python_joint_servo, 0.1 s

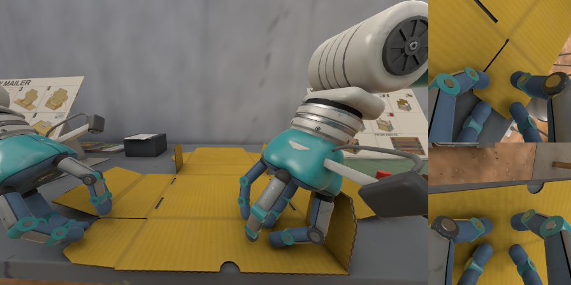R joints 80 52 -74 131 81 -63 51, 331 -64 19, 1 40 -92, 71 64 29, 27, tips 0 -18 122, 23 0 123, 0 22 123, -19 0 122. L joints 32 62 -26 132 -89 72 -29, 339 169 24, 0 -64 -77, -1 -77 64, 31, tips 0 23 123, 22 0 123, 0 -22 123, -23 0 124. Torso joints 319. Base. Head 0 12. Camera 170 0 163, 98 0 -20, 0 -100 0
right.servo_j([1.390, 0.909, -1.284, 2.287, 1.422, -1.102, 0.895])
right.gripper.move(0.027)
right.move_thumb(0.000, -0.018, 0.122)
right.move_index(0.023, 0.000, 0.123)
right.move_middle(0.000, 0.022, 0.123)
right.move_ring(-0.019, 0.000, 0.122)
left.servo_j([0.555, 1.078, -0.462, 2.311, -1.545, 1.249, -0.514])
left.gripper.move(0.031)
left.move_thumb(0.000, 0.023, 0.123)
left.move_index(0.022, 0.000, 0.123)
left.move_middle(0.000, -0.022, 0.123)
left.move_ring(-0.023, 0.000, 0.124)
torso.move(0.319)
base.move(0.000, 0.000, 0.000)
head.move(-0.001, 0.208)

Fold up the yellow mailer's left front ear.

right.servo_j([1.368, 0.902, -1.298, 2.275, 1.396, -1.086, 0.893])
right.gripper.move(0.043)
right.move_thumb(0.000, -0.034, 0.127)
right.move_ring(-0.031, 0.000, 0.126)
left.servo_j([0.569, 1.058, -0.479, 2.307, -1.557, 1.248, -0.503])
left.gripper.move(0.037)
left.move_thumb(0.000, 0.023, 0.124)
left.move_middle(0.000, -0.027, 0.125)
left.move_ring(-0.023, 0.000, 0.123)
torso.move(0.318)
